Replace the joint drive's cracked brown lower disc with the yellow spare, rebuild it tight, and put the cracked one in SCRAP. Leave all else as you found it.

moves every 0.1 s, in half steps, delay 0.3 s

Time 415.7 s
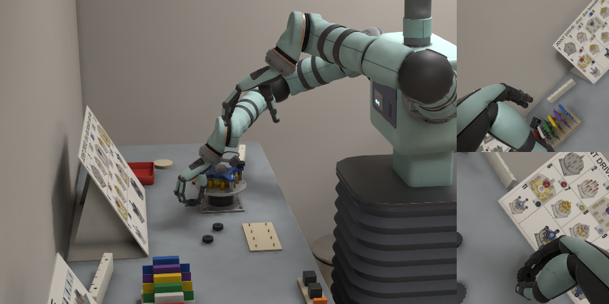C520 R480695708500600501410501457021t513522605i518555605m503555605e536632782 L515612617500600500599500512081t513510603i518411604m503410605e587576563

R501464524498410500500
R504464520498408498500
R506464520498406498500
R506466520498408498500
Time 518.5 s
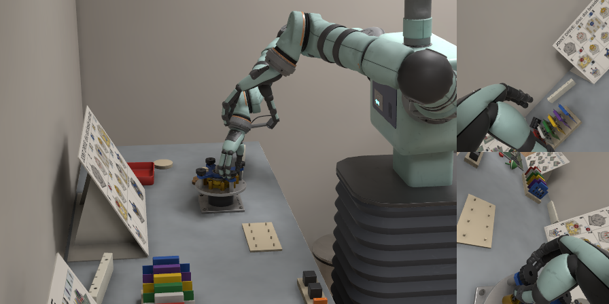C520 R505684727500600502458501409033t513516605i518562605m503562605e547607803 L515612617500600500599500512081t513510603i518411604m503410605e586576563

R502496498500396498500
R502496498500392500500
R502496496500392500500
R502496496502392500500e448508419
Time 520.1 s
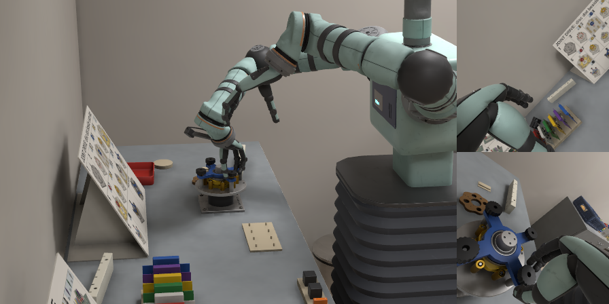C520 R505684726500600500544500590033t513516605i518562605m503562605e525616766 L515612617500600500599500512081t513510603i518411604m503410605e587576563

hold
hold
Rt500502500i500499500m500498500
R502498502500502500500t500505500i500496500m500495500
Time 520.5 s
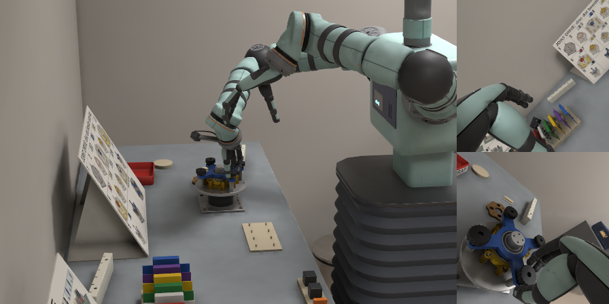C520 R505684726500600500534500594033t513516605i518562605m503562605e525617766 L515612617500600500599500512081t513510603i518411604m503410605e587576563

R502498502500506500500i500496500
R502496502500510500500t500505500i500496500m500495500
R502496500500524500500t499500500i500501500m501500500
R502498500500542500500t501516496i500491498m500496499
R502498502498570500500t504535484i499477491m501489495
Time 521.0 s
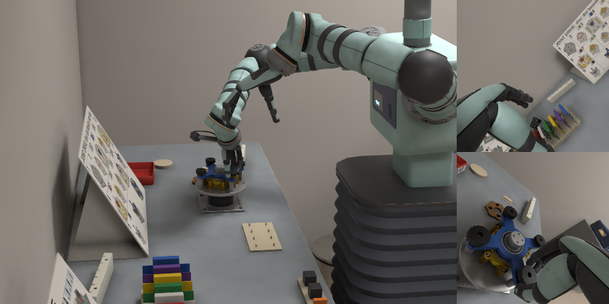C520 R505684726500600500537500593025t513520605i518559605m503557605e525616766 L515612617500600500599500512081t513510603i518411604m503410605e587576563

R502498502498594500500t507546470i499467484m501482492
R502496504500604500500t507542474i499471486m501485493
R502496504500608500500t507539477i499471487m500484494
R502496504500608500500t506535482i499475490m499486495
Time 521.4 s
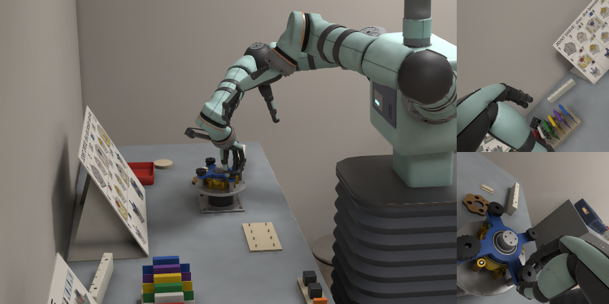C520 R505684726500600500572500570020t512524604i518557605m504555605e525614766 L515612617500600500599500512081t513510603i518411604m503410605e587576563

R504496504498606500500t505529487i499479493m499489496
R502496504498606502500t504523491i499484495m500492497
R502498502500608502500t504516495i499490497m500495498
R502498502500608500500t503511497i499492498m500496499e542492573
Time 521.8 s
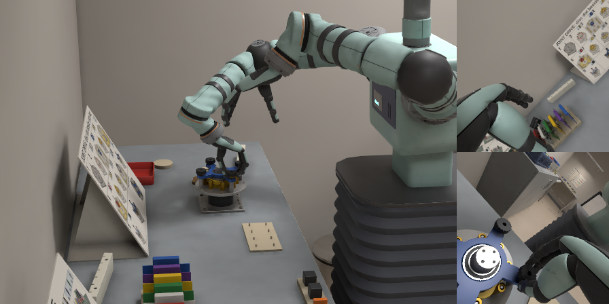C520 R505684726500600501599500486019t511524604i519556605m503555605e528615775 L515612617500600500599500512081t513510603i518411604m503410605e587576563

R502498502498608500500t503508498i499494498m500497499
R502498504498608502500t502506499i499496499m500498500
R502498504498606502500e545474561
R502498504498604502500t502511497i499492498m500496499
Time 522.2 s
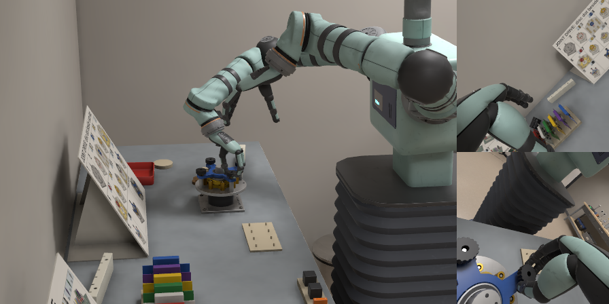C520 R505684726500600501565501424021t513523604i518557605m503555605e537613791 L515612617499600500599501512081t513510603i518411604m503410605e587576563

R502498504500602502500t502517495i499488497m501494498
R504498502498588502500i499487496m501494497
R506498500496572500500t501518494i500485496m501493497e514488514
R506498498498566500500t501519494e525536523
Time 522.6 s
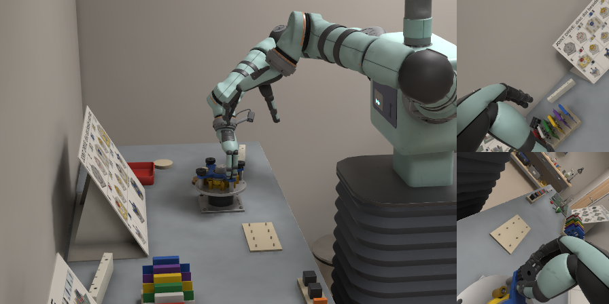C520 R505684727500600502490502401021t514523604i518558605m503556605e545605801 L515612617500600500599500512081t513510603i518411604m503410605e587576563

R506498500500578500500e528576519
R506498500500596502500t503519494i499488496m500494498
R504498500500606504500t504517495
R502498500500608504500t504515495i498489497m500494498
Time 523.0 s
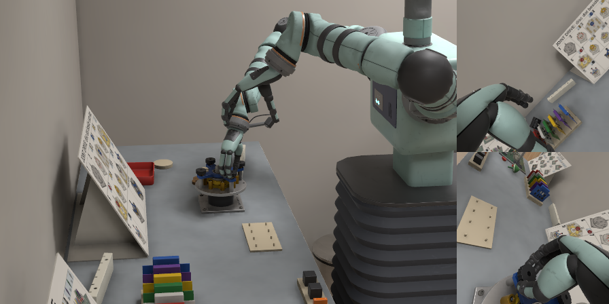C520 R505684726502600501431502428020t511523604i519557605m504555605e549610805 L514612617500600500599500512081t513510603i518411604m503410605e587576563

R502498500502608502500
R502498498502606502500
R500496498502574504500t502516495i499488497
R500496498502530504500
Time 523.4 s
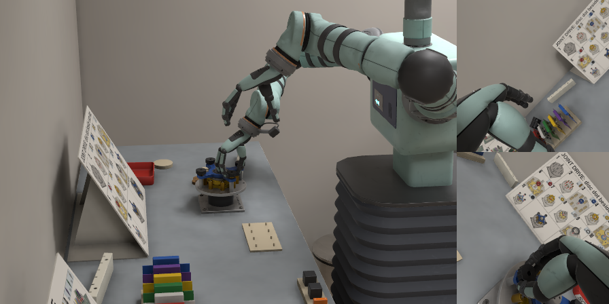C520 R505684727501600499400501490020t513523604i518557605m503555605e546624798 L515612617499600500599500512081t513510603i518411604m503410605e587576563

R502496500t502518494
hold
R502496500502500500500t503515496i500490497m500495498
R500496500502498500500t501507499i500495499m500498500
